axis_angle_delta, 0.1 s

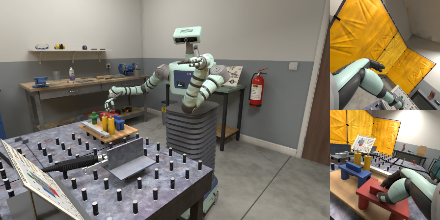R 397 -461 891, 19 57 -80, 98 -6 18, 9, tips 13 28 104, 18 49 105, 3 49 105. L 532 258 1266, 88 -46 -8, -47 -88 -5, 81, tips 13 10 103, 18 -89 104, 3 -89 105. Base. Camera 1308 732 1313, -77 -58 -28, -60 80 -1

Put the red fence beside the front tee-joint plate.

right position: -0.1 0.0 0.2; gripper: 0.0; thumb: 0.3 2.8 -1.3; index: -0.1 -2.0 -0.9; middle: 0.0 -0.9 -0.5
left thumb: 0.0 0.0 0.0
base: 0.0 0.0 0.0
